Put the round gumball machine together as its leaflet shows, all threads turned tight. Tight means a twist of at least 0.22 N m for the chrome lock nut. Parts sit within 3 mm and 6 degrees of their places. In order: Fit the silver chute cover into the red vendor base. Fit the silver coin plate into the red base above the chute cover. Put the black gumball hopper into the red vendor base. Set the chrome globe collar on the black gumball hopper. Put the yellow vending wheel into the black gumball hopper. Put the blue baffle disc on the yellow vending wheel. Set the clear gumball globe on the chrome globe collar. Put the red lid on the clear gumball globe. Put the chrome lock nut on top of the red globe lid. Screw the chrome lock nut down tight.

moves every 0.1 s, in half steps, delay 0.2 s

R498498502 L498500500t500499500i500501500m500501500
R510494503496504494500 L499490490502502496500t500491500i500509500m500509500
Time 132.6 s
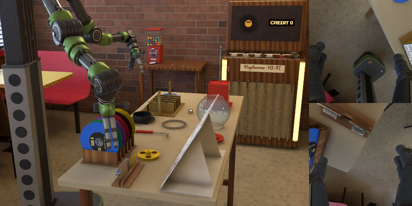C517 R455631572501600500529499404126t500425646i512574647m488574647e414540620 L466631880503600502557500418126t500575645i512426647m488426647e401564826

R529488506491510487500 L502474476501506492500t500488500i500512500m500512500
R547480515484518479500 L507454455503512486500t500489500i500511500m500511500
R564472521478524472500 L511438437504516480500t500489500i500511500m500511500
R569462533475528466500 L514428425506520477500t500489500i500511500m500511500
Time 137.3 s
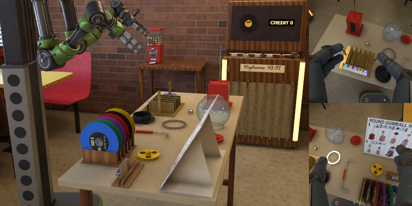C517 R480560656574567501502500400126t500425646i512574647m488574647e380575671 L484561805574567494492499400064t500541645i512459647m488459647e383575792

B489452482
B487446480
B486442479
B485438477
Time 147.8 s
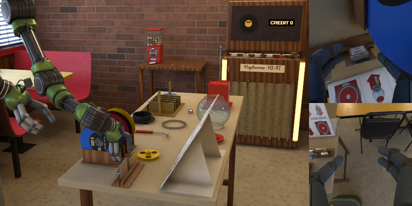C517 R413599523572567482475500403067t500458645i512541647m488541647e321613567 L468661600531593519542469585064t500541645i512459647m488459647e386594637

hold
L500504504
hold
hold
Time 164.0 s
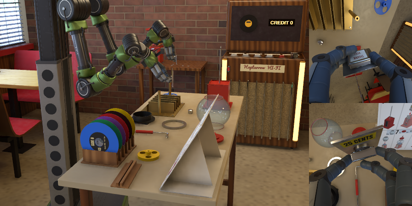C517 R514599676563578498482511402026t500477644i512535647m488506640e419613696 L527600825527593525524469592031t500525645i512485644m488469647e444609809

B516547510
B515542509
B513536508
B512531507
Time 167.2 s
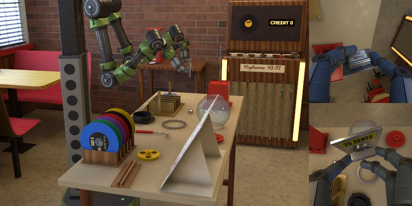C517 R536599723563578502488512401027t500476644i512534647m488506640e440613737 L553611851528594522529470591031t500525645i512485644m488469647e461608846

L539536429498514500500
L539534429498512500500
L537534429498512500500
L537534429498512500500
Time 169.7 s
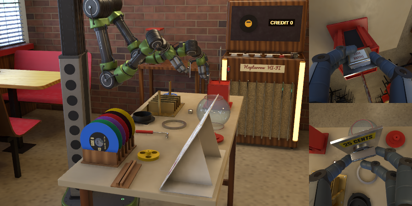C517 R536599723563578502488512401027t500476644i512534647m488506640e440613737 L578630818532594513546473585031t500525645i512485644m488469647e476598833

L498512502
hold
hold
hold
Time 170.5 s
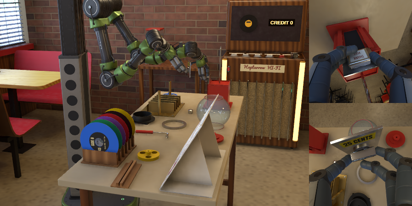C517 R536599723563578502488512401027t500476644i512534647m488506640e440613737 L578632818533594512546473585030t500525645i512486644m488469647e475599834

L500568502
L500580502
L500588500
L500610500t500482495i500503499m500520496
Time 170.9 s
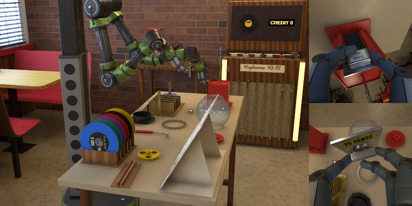C517 R536599723563578502488512401027t500476644i512534647m488506640e440613737 L578639819535593513545472585030t500525645i512485644m488469647e473600834

L500634502t500476493i500507498m500523495
L512508503500500502500t500473492i500507497m500522495
L514506505
Li500502499
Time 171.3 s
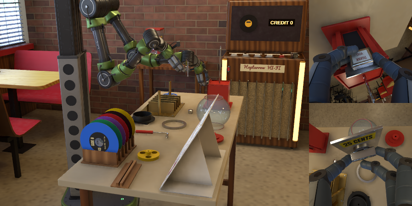C517 R533598723564577502488512401027t500476644i512534647m488506640e440612738 L578641817543589515543465584032t500531643i512489643m488474645e473599833

hold
hold
hold
Lt500484496i500496502m500522496
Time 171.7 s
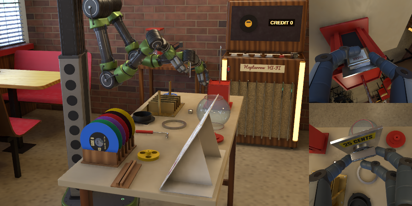C517 R536599723563578502488512401027t500476644i512534647m488506640e441613737 L579640819540590515543467584026t500523643i512492641m488467646e472601834

L508510497498500500500t500488498i500493503m500519497
Lt500491499i500492503m500517498
L506510498496502500500t500493499i500493502m500515498
L506508498496504502500t500495499i500494501m500514498
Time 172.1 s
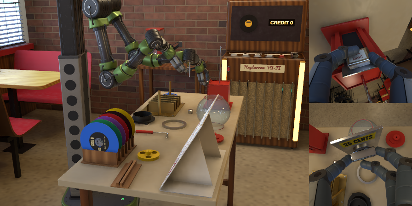C517 R535599723563578502488512401027t500476644i512534647m488506640e440613737 L579640819539591514544468584028t500522644i512488643m488467647e472600834

L506508498494506502500t500496500m500513498
Li500496501
L506508498496504502500t500497500m500512498
hold
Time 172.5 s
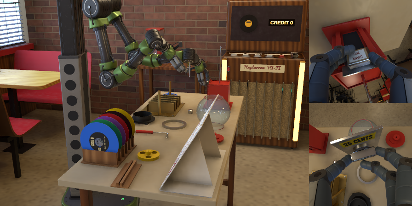C517 R535599723563578502488512401027t500476644i512534647m488506640e440613737 L579640819539591512545470584031t500523644i512481645m488467647e472601835

hold
Lt500498501
Lm500511499
Li500499501
Li500499500
L506506498
hold
L504504498
L504502500
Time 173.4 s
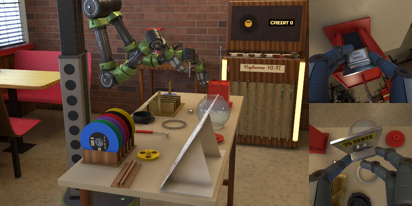C517 R535599723563578502488512401027t500476644i512534647m488506640e440613737 L578640818539592511546471584033t500523644i512479646m488467648e472601835

Rt500518495i500466487
hold
hold
Rt500520493i500468488 L504498498t500497500m500512498
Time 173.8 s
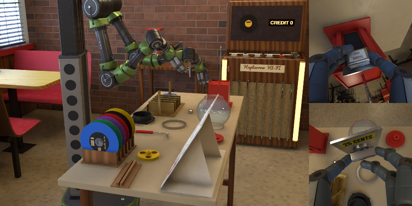C517 R536599723563578502488512401027t500476645i512533647m488506640e440613737 L578640819538592511546471584033t500523644i512479646m488467648e472601835

L504494498t500494499i500503500m500515497
L504490498498502504500t500493499
L504488498499500508500i500503499
L506486498499498514500
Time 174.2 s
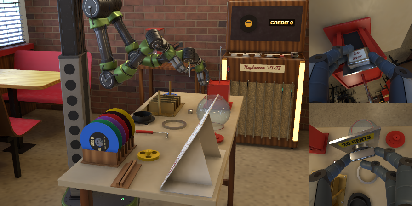C517 R536599723563578502488512401028t500475646i512532646m488506640e440613737 L578640819538592511546471584032t500523644i512480646m488467648e472601835

L506486498499496516500
L504488498499496516500
L504488498499498514500
L504490498499498510500
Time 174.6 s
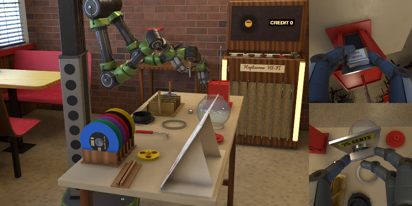C517 R536599723563578502488512401028t500475645i512532646m488506640e440613737 L579639819531595511547475585031t500522645i512482645m488467648e474599834

hold
hold
hold
hold
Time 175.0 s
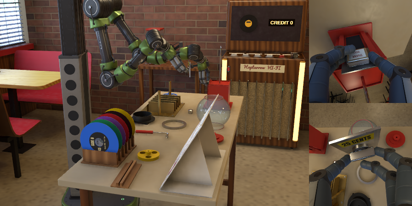C517 R536599723563578502488512401028t500475645i512532646m488506640e440613737 L579639818525596510547478585030t500523645i512482645m488467648e478597833

L500492500498502498500
L498492500494502498500
L496490502490502497500t500495498i500499501m500514497
L494490502486502497500m500513497
L494488502482502495500
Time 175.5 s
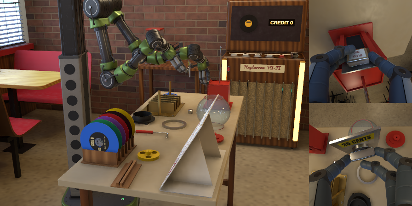C517 R536599723563578502488512401028t500475645i512532646m488506640e440613737 L579638818525596509548480585031t500523645i512482645m488467648e478597834

L494488504480502496500i500499500
Rt500522492i500469489 L496488504479500494500m500511498
L494494504482500495500
L496496502486500495500
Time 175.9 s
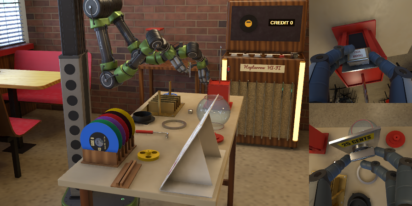C517 R536599723563578502488512401028t500475645i512532646m488506640e440613737 L579637818528596500548486587032t500524645i512481645m488468648e476599836

L496498502488500497500
hold
hold
hold
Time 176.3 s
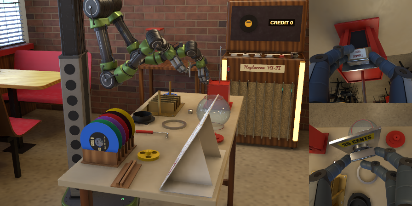C517 R536600723563578502488512401027t500475645i512533646m488506640e440613737 L578637819530595492548492587032t500524645i512480645m488469648e474601838

hold
L498504500t500492498i500501500m500512498
L498510500t500487496i500505499m500516497
L498516500t500485495i500506498m500517496
L498520500t500485495
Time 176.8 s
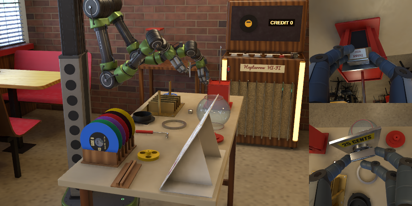C517 R536599723563578502488512401027t500475645i512533646m488506640e440613737 L578637819530595491548493588032t500524645i512481645m488469648e473601839

L498520500502502500500t500487496i500502499
L496524500t500489497m500517496
Li500499500
hold
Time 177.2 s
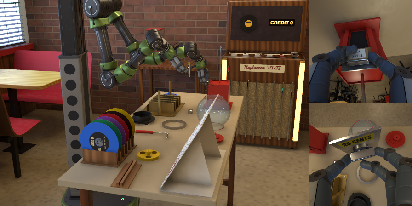C517 R536599723563578502488512401027t500475645i512533646m488506640e440613737 L578639819531595491548492588028t500522644i512486644m488468648e473601839

L498518500
hold
hold
hold
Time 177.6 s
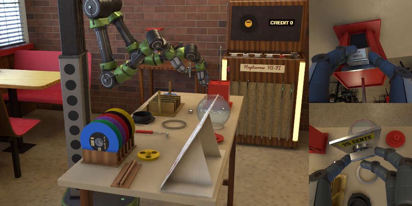C517 R536600723563578502488512401027t500475645i512533646m488506640e440613737 L578642819530595492548492587029t500523644i512485644m488469648e473601839

L498514500
L498530500
L498550500
L498562500
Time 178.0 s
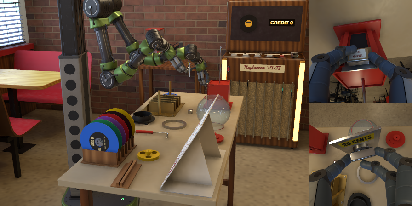C517 R536599723563578502488512401027t500475645i512533646m488506640e440613737 L578642819530595492548492587029t500523644i512485644m488469648e473601839

L498570500
L498574500
L498572500
L498566500
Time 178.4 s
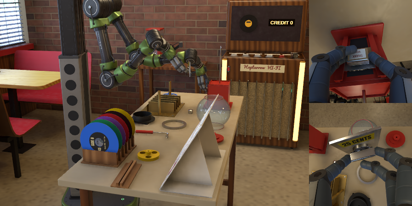C517 R536599723563578502488512401027t500475645i512533646m488506640e440613737 L578650819530595492548492587029t500523644i512485644m488469648e472602839

L498552500
L498540500
hold
L498512500
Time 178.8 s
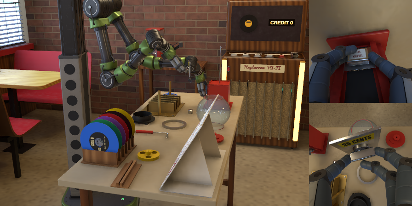C517 R536599723563578502488512401027t500475645i512533646m488506640e440613737 L578660819530595492548492587029t500523644i512485644m488469648e472602839

hold
hold
hold
hold
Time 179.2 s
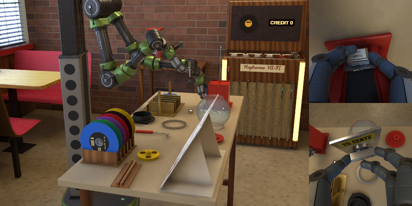C517 R536599723563578502488512401027t500475645i512533646m488506640e440613737 L578663819530595492548492587029t500523644i512485644m488469648e473601839

Lt500494498m500509498
Lt500499500m500501500
Lt500502500i500498500m500498500
Lt500503500i500497500m500497500
Lt500504500i500495500m500496500
Lt500509500i500487501m500493499
Lt500516501i500482502m500493499
Lt500517501i500484502m500497499
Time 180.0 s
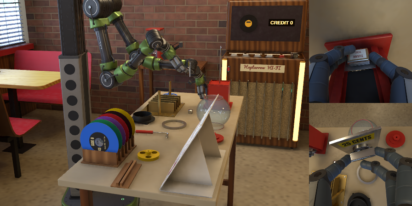C517 R536599723563578502488512401027t500475645i512533646m488506640e440613737 L578664819530595492548492587035t500526644i512481644m488465648e473601839

Lt500517501i500489502m500500499
Lt500514501
Lt500512501m500501500
Lt500510500
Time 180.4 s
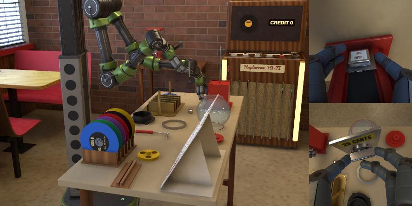C517 R535599723563578502488512401027t500475645i512533646m488506640e440613737 L577664819530595492548492587058t500538645i512464646m488461647e472601839

L506494502i500499500
L504494502t500507500
L502486502t500506500
L498474504
L492456507t500504500
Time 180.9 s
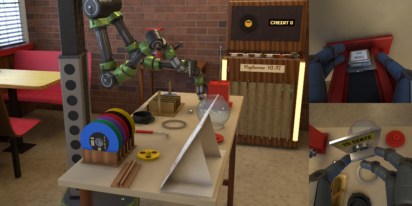C517 R536599723563578502488512401027t500475645i512533646m488506640e440613737 L577664818530595492548492587063t500542645i512463647m488462647e472601839

L484440507
L479432508t500498501
L475432508500500500500t500495500
L481444507t500493500
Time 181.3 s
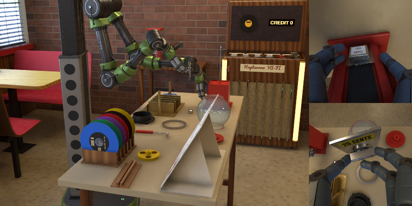C517 R536600723563578502488512401027t500475645i512533646m488506640e440613737 L577659819530595492548492587067t500547645i512462647m488462647e471602839

L486466505
hold
hold
Lt500499500
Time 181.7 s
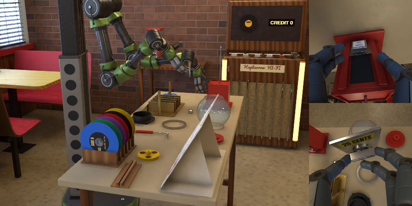C517 R536599723563578502488512401027t500475645i512533646m488506640e440613737 L574650820530595492548492587061t500541646i512462647m488462647e468604840

hold
hold
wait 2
L498498502
hold
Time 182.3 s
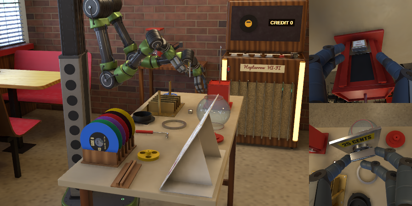C517 R536600723563578502488512401027t500475645i512533646m488506640e440613737 L574650820530595492548492587060t500539646i512462647m488462647e468604840

hold
L493492509492492497500t500508500i500491500m500492500
L489488515481484493500t500517500i500483500m500484500
L484480525465470491500t500524500i500476500m500476500
R498498506 L478476532453460487500t500527500i500475500m500473500
R502502524500502500500 L475472538445452486500t500517500i500479499m500484500
R508508548500504500500 L473470540443448486500t500512499m500488499
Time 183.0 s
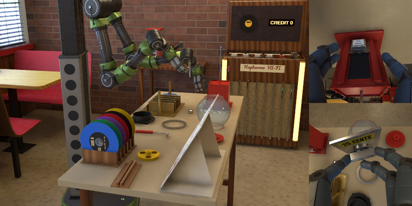C517 R536600723563578502488512401027t500475645i512533646m488506640e440613737 L573648821533593487542498591089t500554646i512448647m488448647e466605842

R516514575500506500500 L473468540441446486500
R521518597500508500500 L473466540441444486500
R526522608500510500500 L473468540441444488500
R527522614500510498500 L473468540441444488500
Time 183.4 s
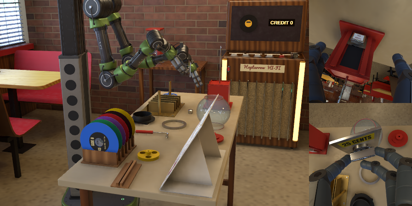C517 R537601728563578501486512402027t500475645i512533646m488506640e439613739 L569644826546584471518523596126t500574645i512427646m488428647e458609848

R529524616500510498500 L473468540441444490500
R529524614500512498500 L473466538441442490500
R531524614500512498500 L473466538441442492500
R533524614500512498500 L471466538441442492500
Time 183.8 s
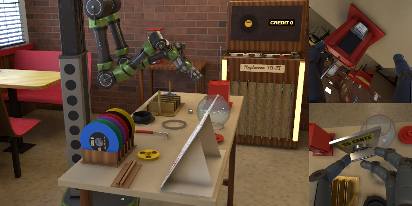C517 R541605745562578497481511402027t500475645i512533646m488506640e435614744 L566639832562569463492552585126t500575645i512427646m488427647e450612852

R533526614500512498500 L471466538441442494500
R535528614500512498500 L471466538442442496500
R535528614500512496500 L473464538440442496500
R537530614500512496500t500522491i500469490 L473464538440442498500
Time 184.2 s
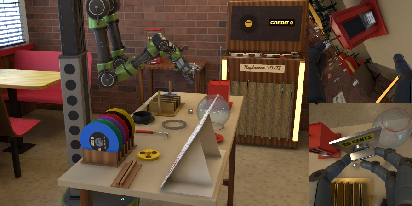C517 R546609762562578492474511404027t500475645i512533646m488506640e434614746 L562633838576555465472576559126t500575645i512427646m488427647e441613855

R537530614500512496500 L471464538440442500500
R539532613500512498500 L471462538440444502500
R540532611500512498500 L471462538438444505500
R542532611500510498500t500520493 L471460538438446505500
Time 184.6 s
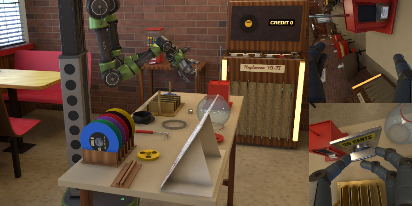C517 R552614780562577487468511406027t500476645i512534646m488506640e438613749 L558627844587544475461590521126t500575645i512427646m488427647e434614856

R542532609502510498500 L471460538438446507500
R542534607502510498500 L471460540438448509500
R542534605502508500500 L471460540439450511500
R544534603500508500500 L471458540439452513500
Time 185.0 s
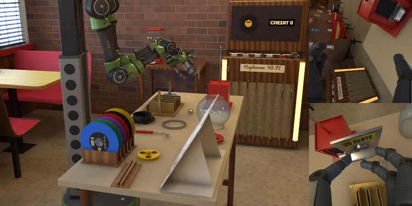C517 R559619797562577483462511408027t500476644i512534646m488506640e446611755 L554621850591539489459589479126t500575645i512427646m488427647e429614856

R551534596500506500500 L471456542439452515500
R557536586500506500500 L471456542437454517500
R560532556 L471454542437458519500
R556528526 L471454542437460519500
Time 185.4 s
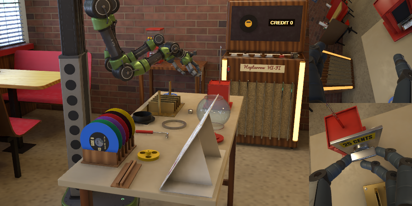C517 R566625813561577480457511410027t500476645i512534646m488506640e454608764 L550615857590543500465573441126t500575645i512427646m488427647e428614856

R540516505 L471452544437462521500
L469452544438464523500
L469452546438466525500
L469452546440470527500
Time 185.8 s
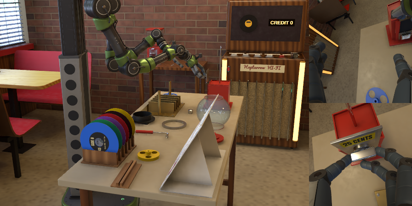C517 R575630820560577479456510411027t500476645i512534646m488506640e462604769 L545609864585552503476545414126t500575645i512427646m488427647e430614856

L473458542448476524500
R498498498 L478466534459482519500
L486478521475488512500
hold
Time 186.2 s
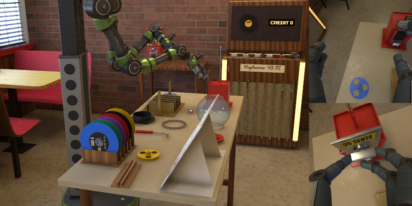C517 R576631820560577479456511411027t500476645i512534646m488506640e463603769 L541602871577563498488512401126t500575645i512427646m488427647e436614859

hold
hold
hold
L498498498500500500500
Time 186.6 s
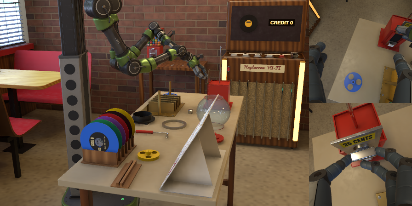C517 R576631820560577479456511411027t500476645i512534646m488506640e463603769 L539600874574567495493500400126t500575645i512427646m488427647e438613861

hold
R500498498500500496500
R502500498500500494500
R504502498497500492500
R504504496497500492500
R504504496497500492500
